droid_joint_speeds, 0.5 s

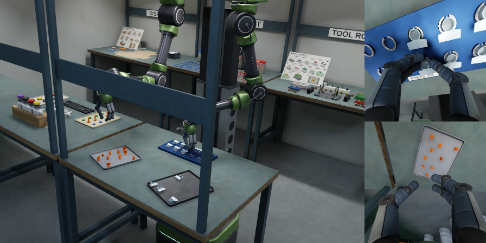R joints -4 16 93 -41 -104 -104, 563 -260 1048, 0 0 -100, -10 100 0, 26, tips 0 -22 145, 12 21 147, -12 21 147. L joints -37 -25 104 37 -72 94, 223 45 855, 3 5 -100, -39 -92 -6, 12, tips 0 16 145, 12 -11 146, -12 -15 147. Torso joints 800. Base. Camera 1707 1076 1727, -75 -55 -37, -60 80 4

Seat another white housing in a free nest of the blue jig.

[0.00, 0.00, 0.00, 0.00, 0.00, 0.00, 0.79, 0.000, 0.000, 0.000, 0.000, 0.000, 0.000, 0.000, 0.000, 0.000, -0.01, 0.00, 0.01, 0.00, -0.01, 0.01, 1.00, 0.000, 0.000, 0.000, 0.000, 0.000, 0.000, 0.000, 0.000, 0.000, 0.000, 0.000, 0.000, 0.000]
